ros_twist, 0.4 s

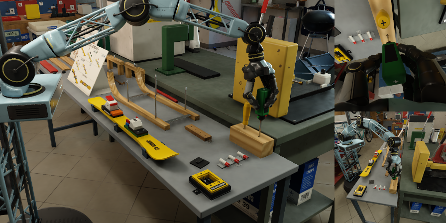R 1002 -156 220, 16 -23 -96, 98 19 11, 37, tips 0 -27 174, 30 26 178, 0 33 178, -30 -3 173. Base. Camera 431 -1310 722, 14 91 -40, 99 -16 0

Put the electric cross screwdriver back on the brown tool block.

twist: {linear: {x: 0.001, y: -0.002, z: -0.062}, angular: {x: 0.01, y: 0.00, z: 0.00}}
gripper: {position: 0.022}
thumb: {thumb_x: 0.000, thumb_y: 0.000, thumb_z: 0.000}
index: {index_x: 0.000, index_y: 0.000, index_z: 0.000}
middle: {middle_x: 0.000, middle_y: 0.000, middle_z: 0.000}
ring: {ring_x: 0.000, ring_y: 0.000, ring_z: 0.000}
cmd_vel: {linear: {x: 0.000, y: 0.000}, angular: {z: 0.000}}
